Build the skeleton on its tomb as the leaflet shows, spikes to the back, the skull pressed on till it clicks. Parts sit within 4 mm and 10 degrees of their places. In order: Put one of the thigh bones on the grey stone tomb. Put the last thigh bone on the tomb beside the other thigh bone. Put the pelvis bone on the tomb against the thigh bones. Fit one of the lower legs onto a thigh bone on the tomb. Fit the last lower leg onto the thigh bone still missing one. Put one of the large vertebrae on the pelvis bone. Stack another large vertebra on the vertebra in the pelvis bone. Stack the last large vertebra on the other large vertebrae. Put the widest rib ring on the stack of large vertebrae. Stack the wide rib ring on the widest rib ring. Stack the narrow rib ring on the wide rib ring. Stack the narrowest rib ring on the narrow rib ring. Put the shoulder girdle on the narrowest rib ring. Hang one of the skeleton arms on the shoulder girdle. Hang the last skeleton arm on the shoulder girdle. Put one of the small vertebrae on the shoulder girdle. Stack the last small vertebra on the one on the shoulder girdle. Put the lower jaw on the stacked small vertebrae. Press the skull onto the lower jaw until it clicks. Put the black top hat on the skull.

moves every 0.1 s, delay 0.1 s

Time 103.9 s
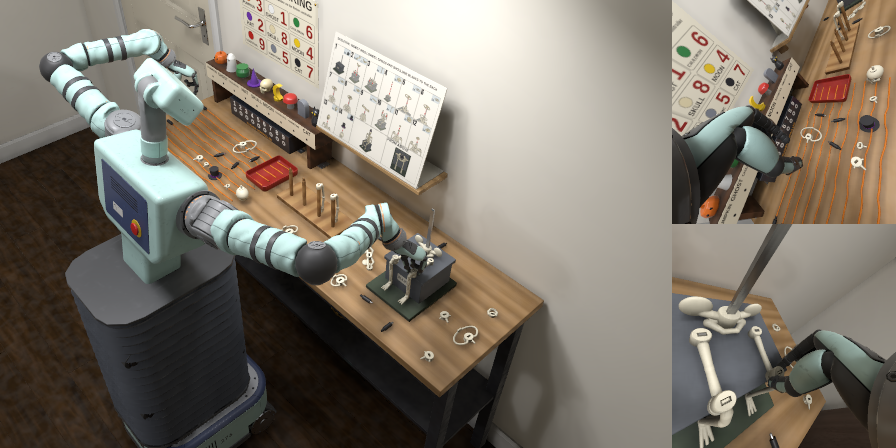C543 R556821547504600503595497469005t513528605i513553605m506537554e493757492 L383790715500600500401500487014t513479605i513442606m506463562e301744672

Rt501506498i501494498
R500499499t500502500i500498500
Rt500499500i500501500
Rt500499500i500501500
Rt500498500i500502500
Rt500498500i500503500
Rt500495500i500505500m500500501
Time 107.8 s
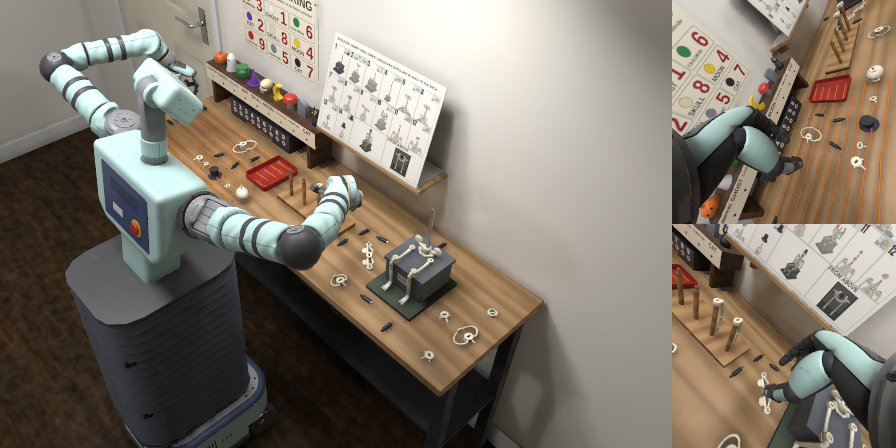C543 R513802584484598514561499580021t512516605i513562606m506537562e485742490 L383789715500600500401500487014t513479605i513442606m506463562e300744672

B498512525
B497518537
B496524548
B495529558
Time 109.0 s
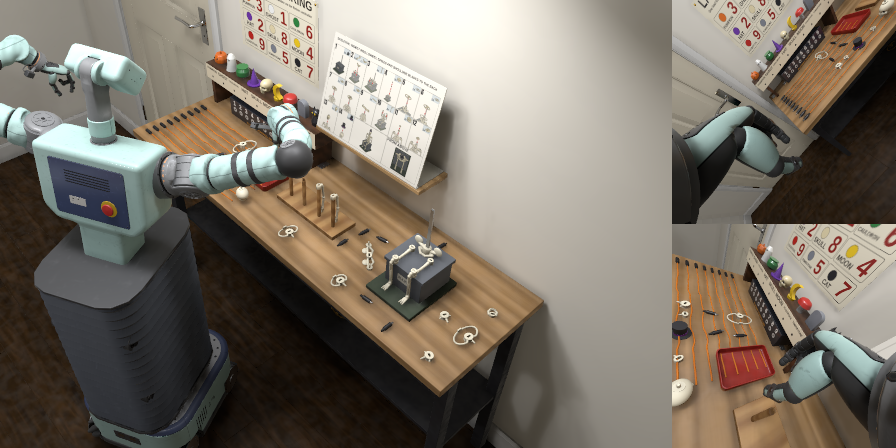C543 R455801663480598504514499599021t512516605i513562606m506537562e479742564 L277790714501600500420500440014t513479605i513442606m506463562e230744638

B496520541
B498514529
B499508516
hold
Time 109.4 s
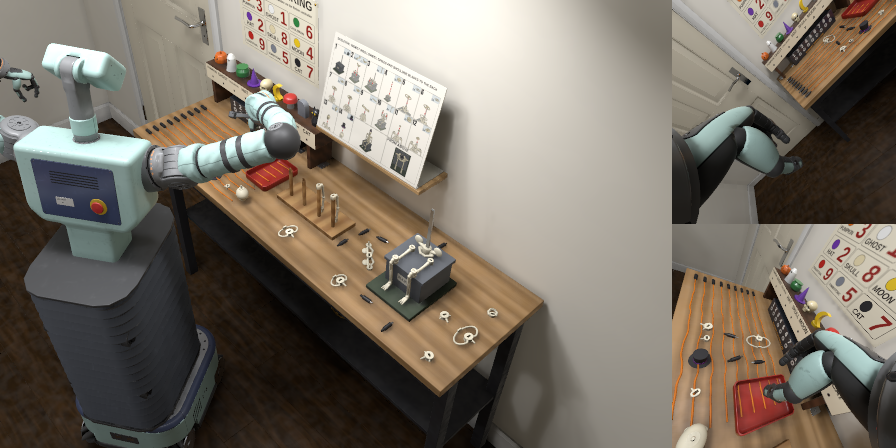C543 R438801675479598502503499600021t512516605i513562606m506537562e472742582 L255790706501600500427500431014t513479605i513442606m506463562e215744624

hold
hold
hold
hold
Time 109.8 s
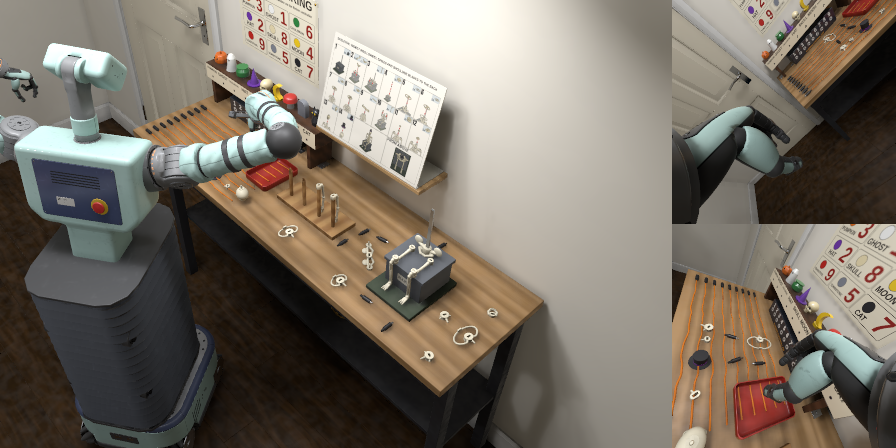C543 R438802676479598502502499600021t512516605i513562606m506537562e471742584 L256790706500600500428500431014t513479605i513442606m506463562e214744623

R492503504500496500500
R486509510500492501500
R482514514500488502500
R478517517500484502500
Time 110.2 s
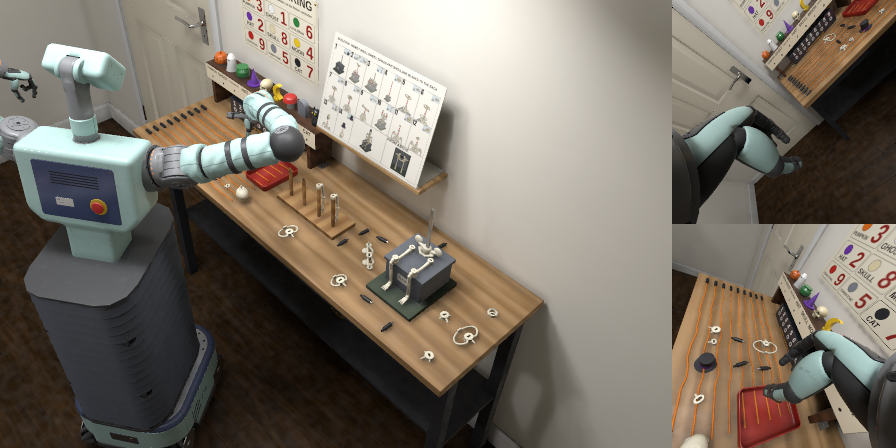C543 R432806680478597499491499600021t512516605i513562606m506537562e474752590 L255790706500600500428500431014t513479605i513442606m506463562e214744623

R475517518500483503500
R475517518499482503500
R476516518499482502500
R476516517500482502500
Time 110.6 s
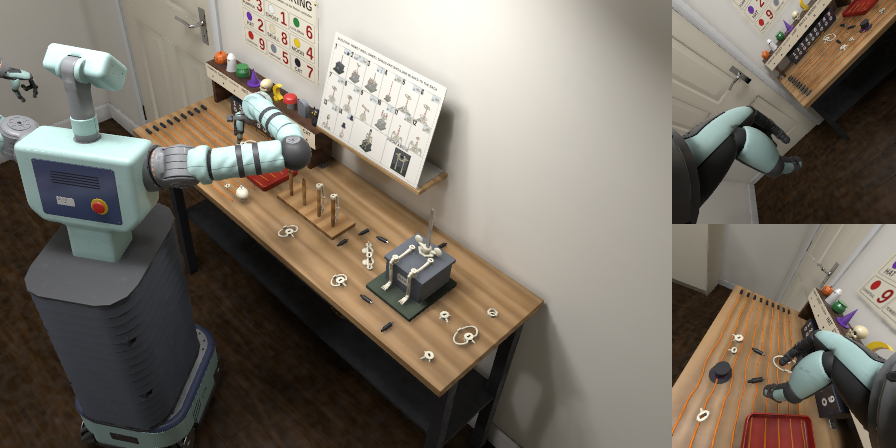C543 R423813687475597492467500594021t512516605i513562606m506537562e476766602 L255790706500600500428500431014t513479605i513442606m506463562e214744623

R477515516500482502500
R478515517499482502500
R478516517499482502500
R478515516499483502500
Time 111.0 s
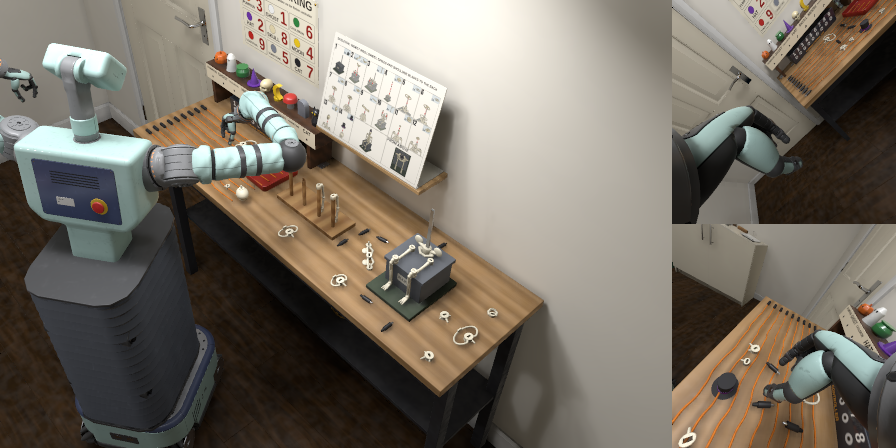C543 R413821695476595483442500581021t512516605i513562606m506537562e472780617 L255790706500600500428500431014t513479605i513442606m506463562e214744622

R477515516499483502500
R477515517499482502500
R476516518498482501500
R476517518498483501500
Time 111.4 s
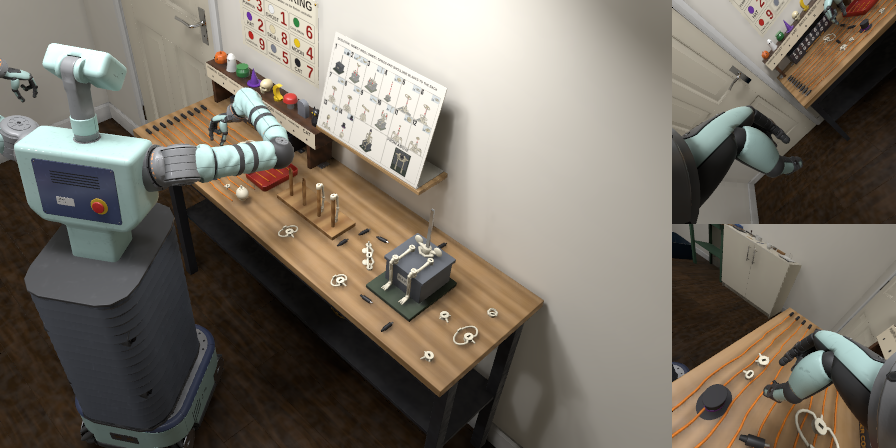C543 R403828703478594474422499562021t512516605i513562606m506537562e462789633 L255790706500600500428500431014t513479605i513442606m506463562e214744622

R475517518499483501500
R475516518499484500500
R480513514499488500500
R486509509500492500500
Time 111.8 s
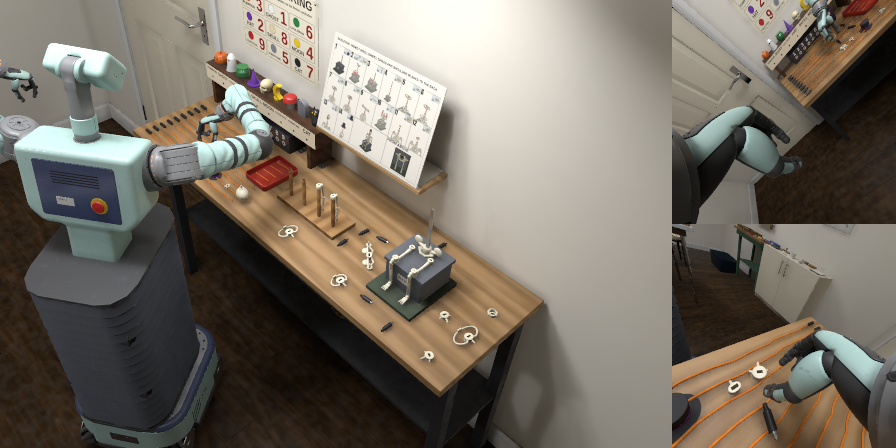C543 R392836711485593465408500540021t512516605i513562606m506537562e446794649 L255790706500600500428500431014t513479605i513442606m506463562e214744622

R493504504
hold
hold
R501498499500500500500
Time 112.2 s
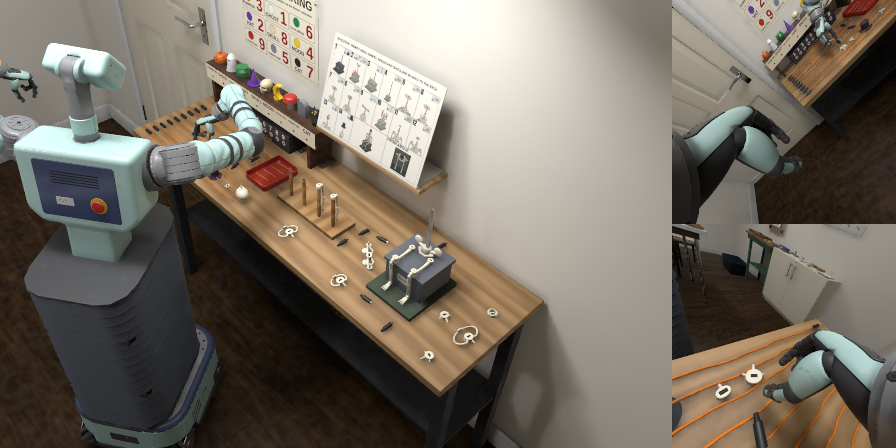C543 R389839713487593465406500535021t512516605i513562606m506537562e439795653 L255790706500600500428500431014t513479605i513442606m506463562e214744622

hold
hold
hold
hold
hold
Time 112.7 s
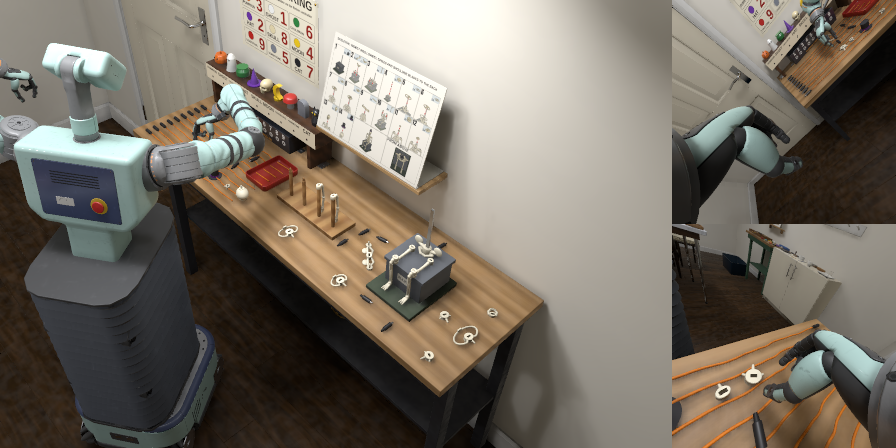C543 R389838713487593465406500535021t512516605i513562606m506537562e439795654 L255790706501600500428500431014t513479605i513442606m506463562e214744622

hold
hold
R499503493
R496508487
R495511485500499500500
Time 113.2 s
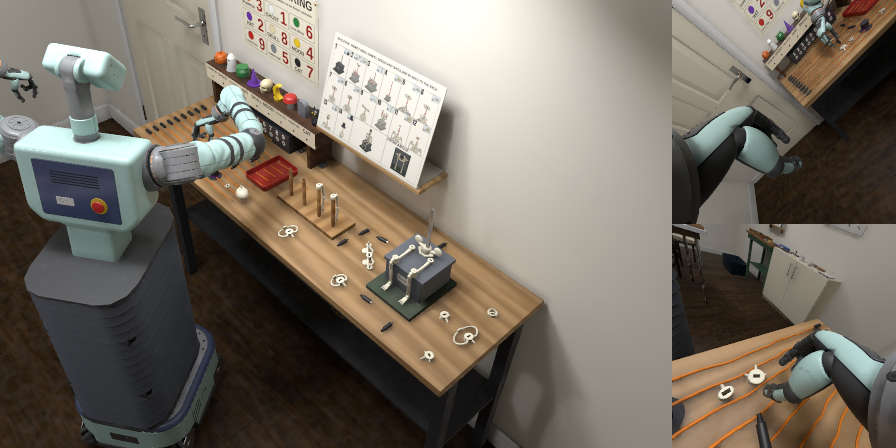C543 R388840712487593465406500535021t512516605i513562606m506537562e440795653 L255790706501600500428500431014t513479605i513442606m506463562e214744622

R495512486
R497512490500499500500
R499510495
R500509497
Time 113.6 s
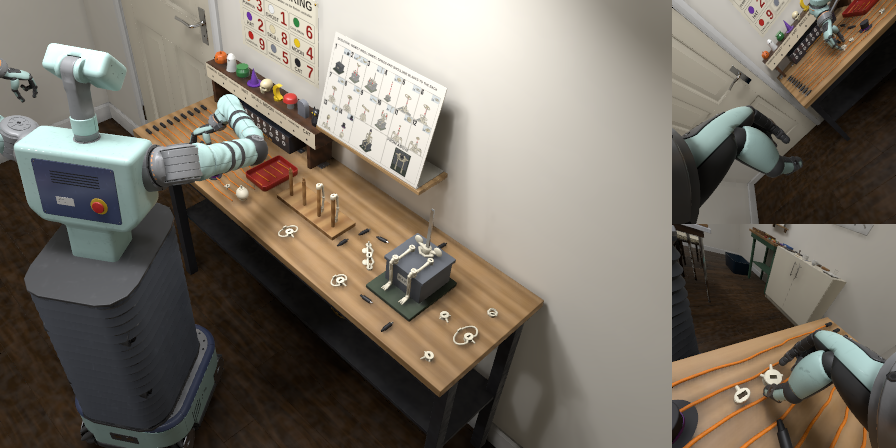C543 R386846707488593465406500534021t512516605i513562606m506537562e442799650 L255790706500600500428500431014t513479605i513442606m506463562e214744622

R500507498
R501503499
hold
hold
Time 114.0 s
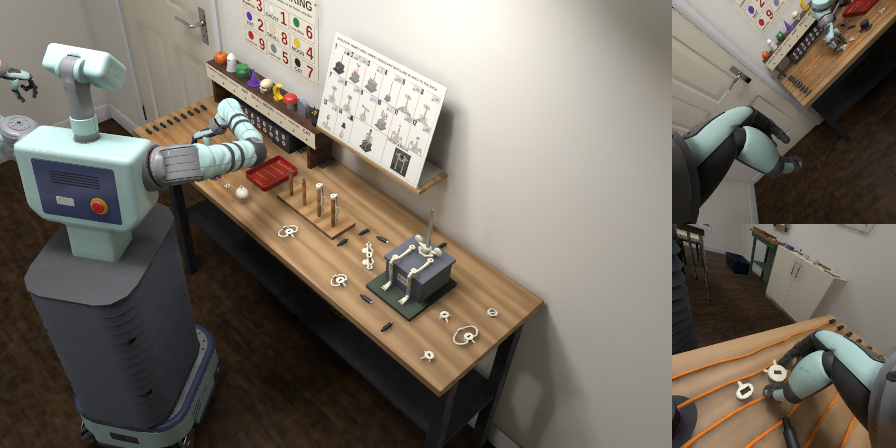C543 R386849707488593464406500534021t512516605i513562606m506537562e441801649 L255790706500600500428500431014t513479605i513442606m506463562e214744622

Rt501505500i500496500
Rt501508500i500494500
Ri500494500
Rt500506500i500493500
Rt499505500i500493500
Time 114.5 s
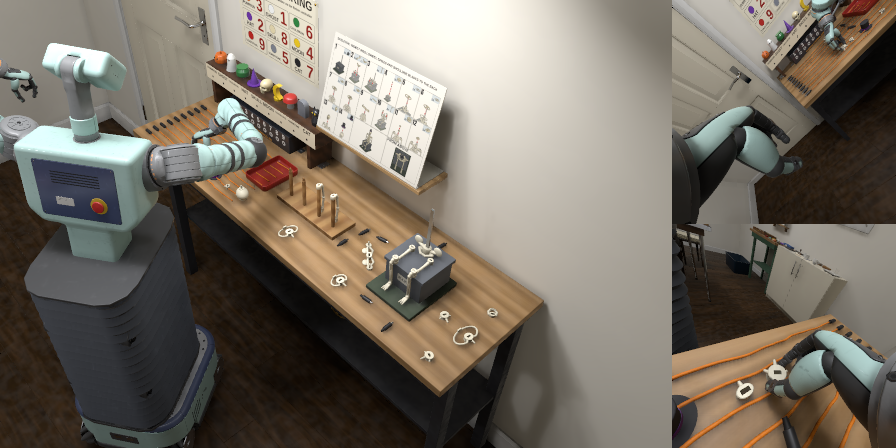C543 R386849707488593464406500534012t513522605i513557606m506537562e441801649 L255790706500600500428500431014t513479605i513442606m506463562e214744622

Rt500504499i501495499m500500499
Rt500507497i501492497m500500497
hold
Rt501511498i501490498m500500497
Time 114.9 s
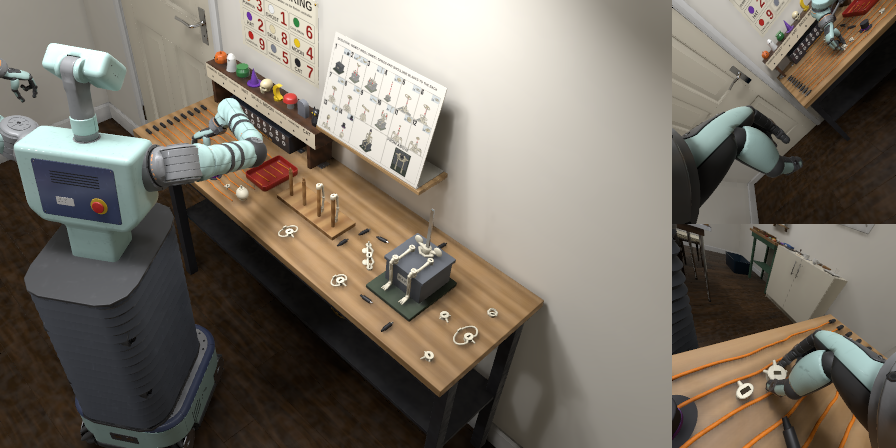C543 R386849707488593464406500534010t513523605i513555606m506537561e441801649 L255790706500600500428500431014t513479605i513442606m506463562e214744622

Rm500500497
hold
hold
Rm500500497
R501498499
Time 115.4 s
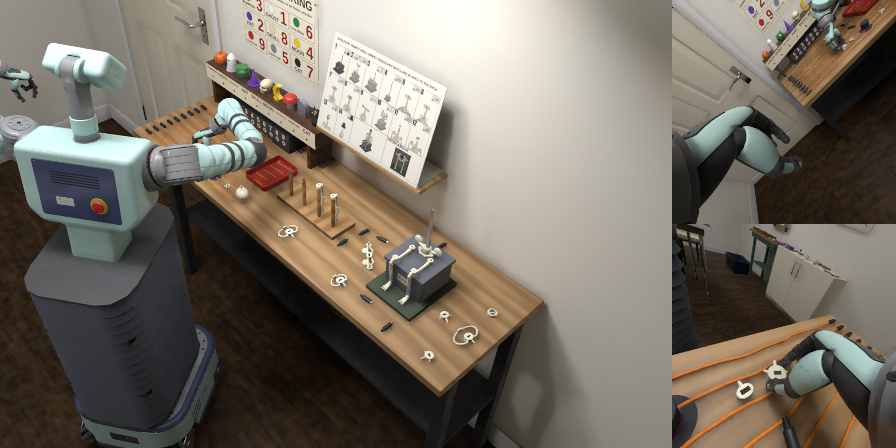C543 R386849707488593464406500534010t513523605i512555606m506537557e441801649 L255790706501600500428500431014t513479605i513442606m506463562e214744622

R501490499500502500500
R502481500500505500500
R504474500500509500500
R506470501500513500500
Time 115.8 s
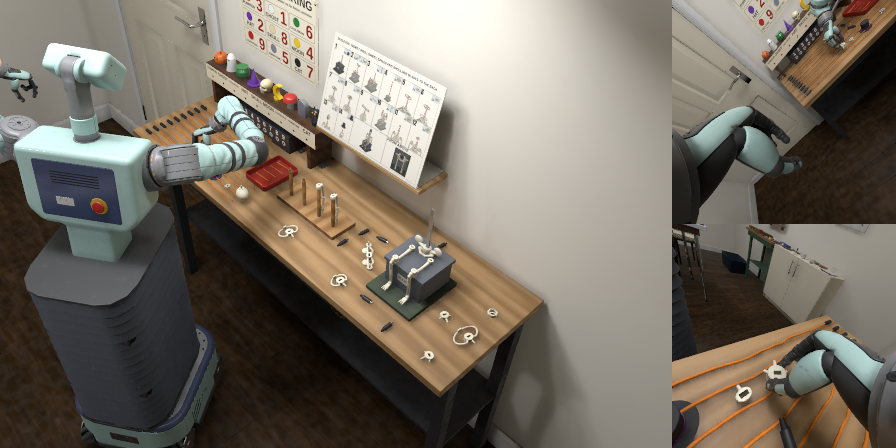C543 R387843707486593465408501539010t513524605i512555606m506537555e445798648 L255790706501600500428500431014t513479605i513442606m506463562e214744622

R507469502500515500500
R508469502500516501500
R508470502500517501500
R507470501500517500500
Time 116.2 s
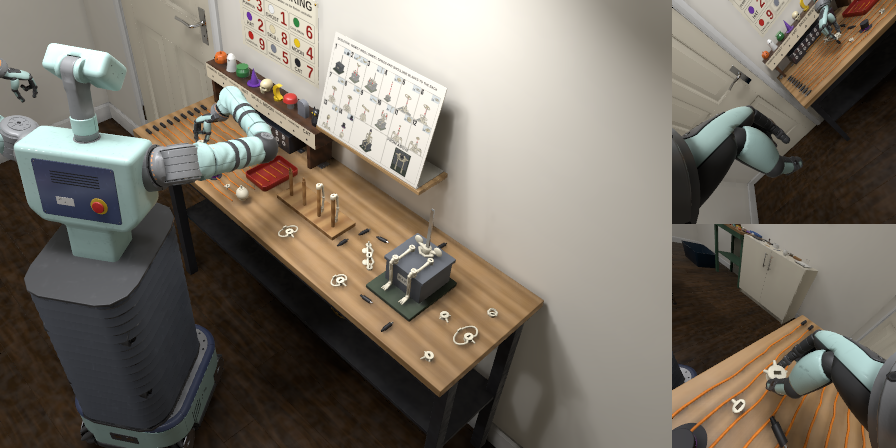C543 R389832708479593469418501557010t513524605i512555606m506537555e451793645 L255790706501600500428500431014t513479605i513442606m506463562e214744622

R507471501500516500500e514480493
R507471502500516501500
R507470502500516500500
R507470502500516500500
